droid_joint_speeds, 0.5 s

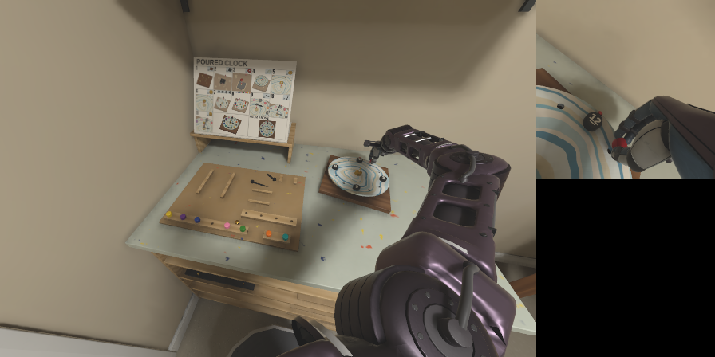R joints 100 87 -120 50 84 -37 29, 366 -736 74, 3 -7 -100, 56 -82 7, 9, tips 12 28 104, 20 49 105, 5 51 105, -9 35 47, -18 35 43. Torso joints 604. Base. Head -34 44. Camera 119 -50 530, 60 -40 -69, -56 -83 0

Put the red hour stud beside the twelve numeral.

[0.00, 0.00, 0.00, 0.02, -0.02, 0.00, 0.02, 1.00, 0.000, 0.000, 0.000, 0.000, 0.000, 0.000, 0.000, 0.000, 0.000, 0.000, 0.000, 0.000, 0.000, 0.000, 0.000, 0.000, 0.000, 0.000, 0.000, 0.00, 0.00]
